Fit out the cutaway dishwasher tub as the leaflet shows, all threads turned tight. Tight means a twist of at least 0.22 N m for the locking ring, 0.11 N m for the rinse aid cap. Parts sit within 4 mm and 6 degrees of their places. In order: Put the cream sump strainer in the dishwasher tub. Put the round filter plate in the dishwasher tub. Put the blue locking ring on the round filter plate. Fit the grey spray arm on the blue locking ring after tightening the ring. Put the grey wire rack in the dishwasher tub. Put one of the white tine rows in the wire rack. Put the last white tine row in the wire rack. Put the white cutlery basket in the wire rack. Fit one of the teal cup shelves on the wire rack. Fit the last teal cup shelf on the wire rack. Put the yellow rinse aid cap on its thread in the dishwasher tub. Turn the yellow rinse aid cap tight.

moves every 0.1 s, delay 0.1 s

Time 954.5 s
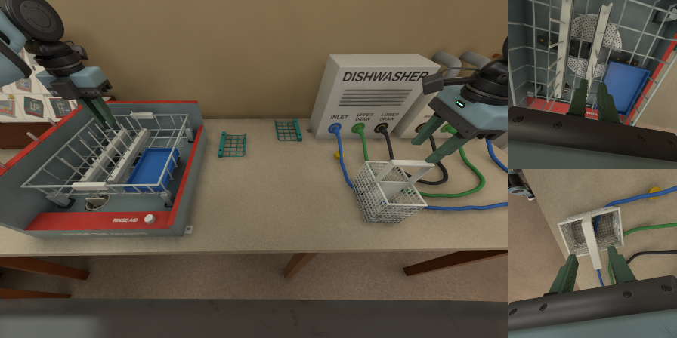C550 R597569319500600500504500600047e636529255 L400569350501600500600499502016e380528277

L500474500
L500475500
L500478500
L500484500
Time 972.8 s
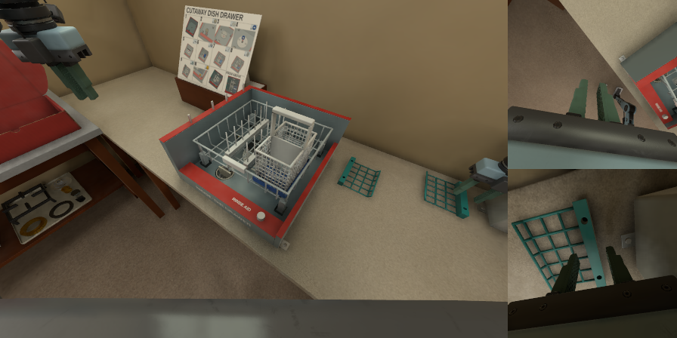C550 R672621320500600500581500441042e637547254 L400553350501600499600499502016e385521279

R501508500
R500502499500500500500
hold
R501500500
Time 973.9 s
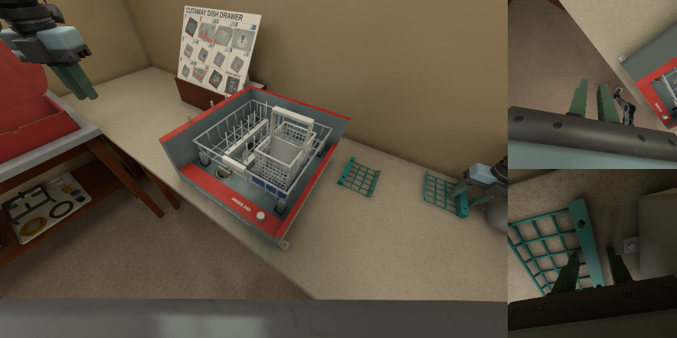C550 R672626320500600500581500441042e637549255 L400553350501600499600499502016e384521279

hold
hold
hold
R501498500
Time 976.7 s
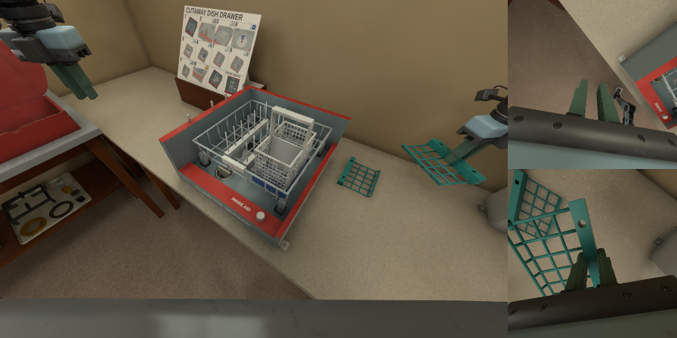C550 R633586328500600501598500517017e639534250 L400553350500600499600500502016e384521279

R464488510500464500500
R465488510500464500500
R465488510500463500500e489489517
R464488510500463500500
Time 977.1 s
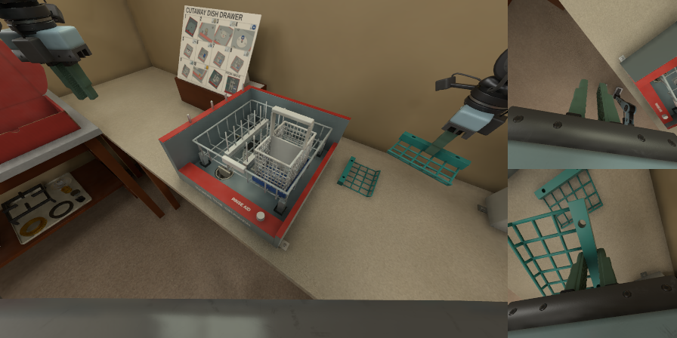C550 R617580332499600501574500567017e635531256 L400553350500600499600500502016e384521279

R464488510500464500500
R465489510500464500500
R466488510500464500500
R465487510500464500500
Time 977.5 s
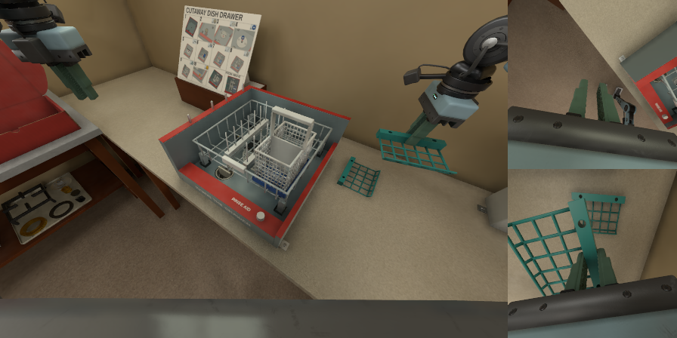C550 R602575337499600500527500596017e630528264 L400553350500600499600500502016e384521279

R464487510500463500500
R465488509500463500500e481492519
R465489509500464500500e480491518
R465488510500464500500e479492517
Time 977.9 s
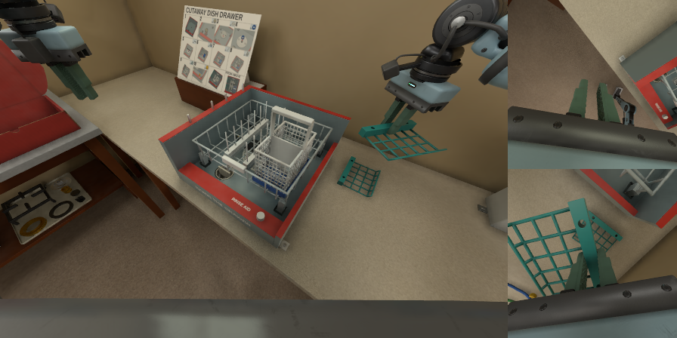C550 R588570341499600499478501597017e622525273 L400553350500600499600500502016e384521279

R465487510501463500500e477493519
R465488510501464500500e476493518
R467489509500466500500
R470490508500469499500
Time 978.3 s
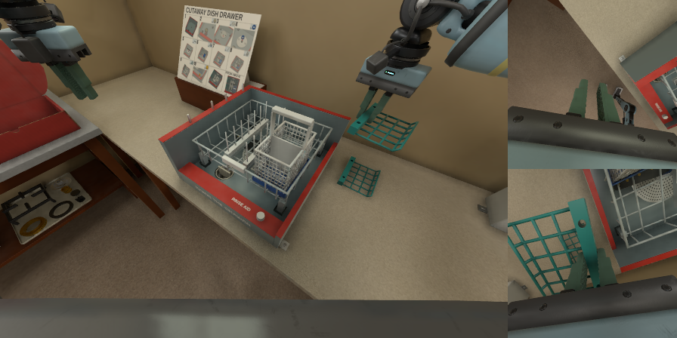C550 R571564346499600499425500566017e612521281 L400552350500600499600500502016e384521279

R478493507500476499500
R485494505500484500500
R493497502500492500500
hold
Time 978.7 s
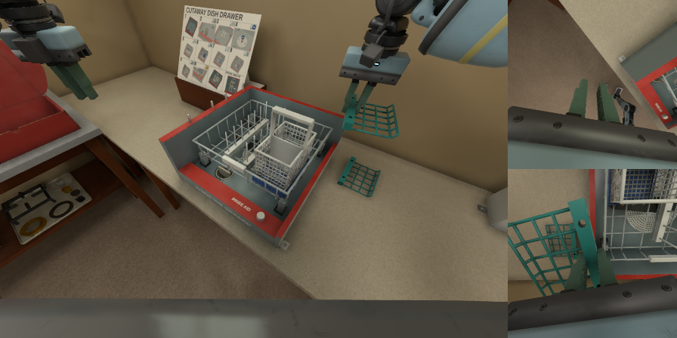C550 R562561348500600498408501539017e604520286 L400553350500600499600500502016e384521279

R500500500
hold
R501500500500501500500
R510500500500507500500
R520500500500515500500
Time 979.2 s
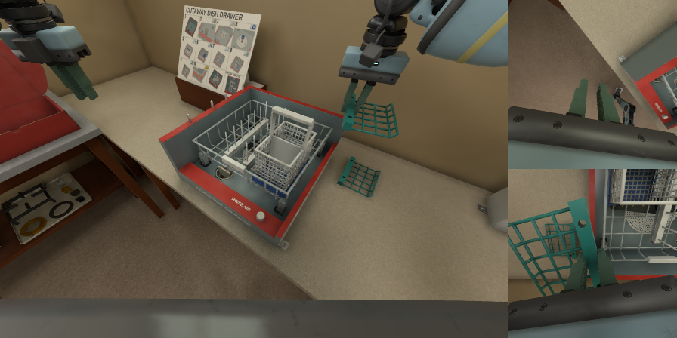C550 R562561348500600498408501540017e603520286 L400553350501600499600499502016e384521279

R529500500500523501500
R534500500500527500500
R530500500500524500500
R521500500500517500500
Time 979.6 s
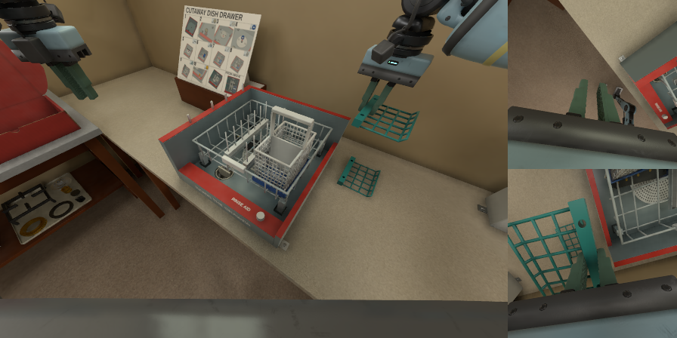C550 R575561349499600498428501569017e609521283 L400553350501600499600499502016e384521279

R511499500500509500500
hold
hold
hold
hold
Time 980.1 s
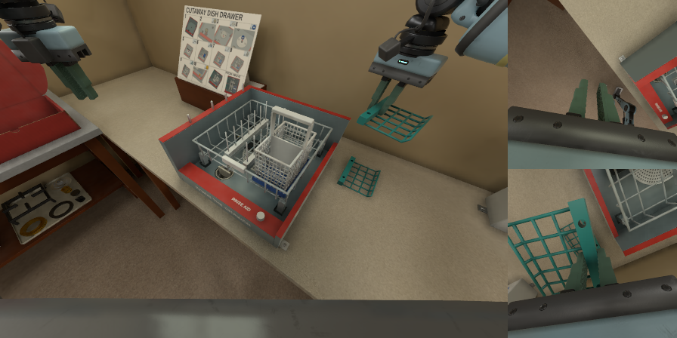C550 R579561348499600499437501577017e612521281 L400553350501600499600499502016e384521279

B501501501
B504504504
B509511508
B516519514
B521526519
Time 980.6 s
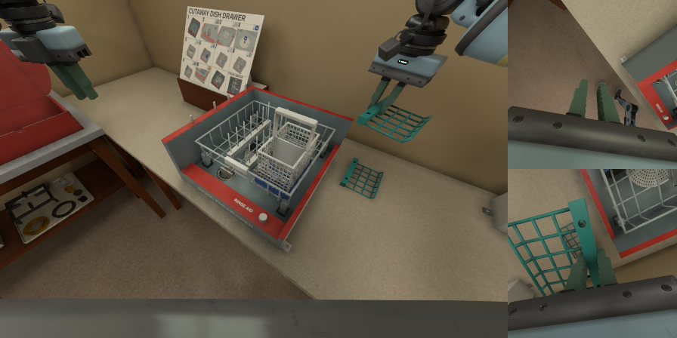C550 R579561349499600499436500577017e611521281 L400552350500600500600500502016e383521279

B524530522
B525531523
B525530522
R501500499 B522526519
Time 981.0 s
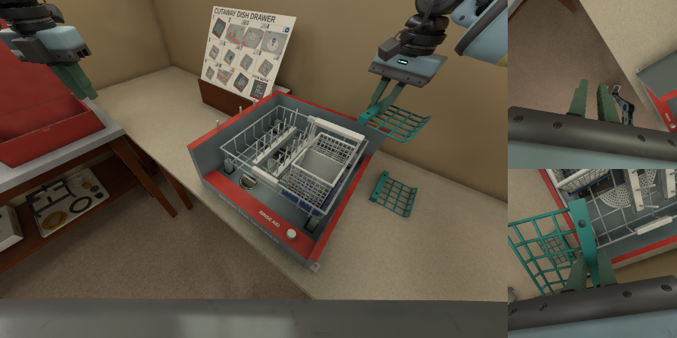C550 R579561348499600498436501577017e609521283 L400553350500600499600500502016e382521279

B517521515
B510513510
B504505504
B505504504
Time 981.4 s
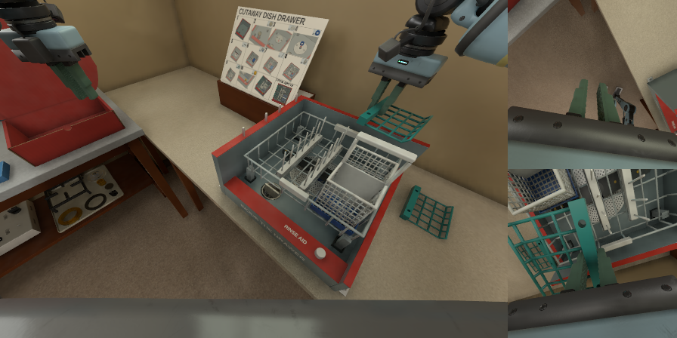C550 R579561348500600498436501577017e613521280 L400553350501600499600499502016e385521278

B512511509
B520520516
B526527521
B530531524
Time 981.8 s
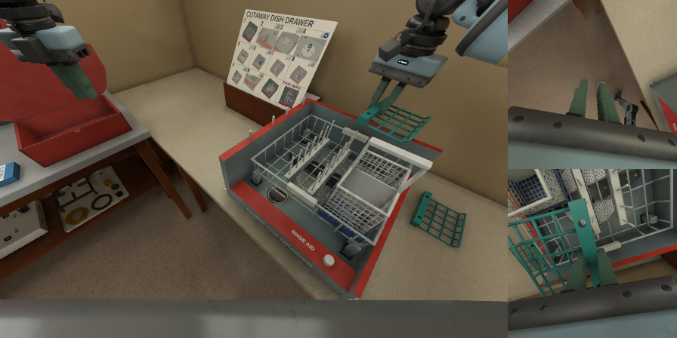C550 R579561349498600499436500577017e611521281 L400552350500600500600500502016e383521279

B531531524
B528528522
B523522518
B516515513
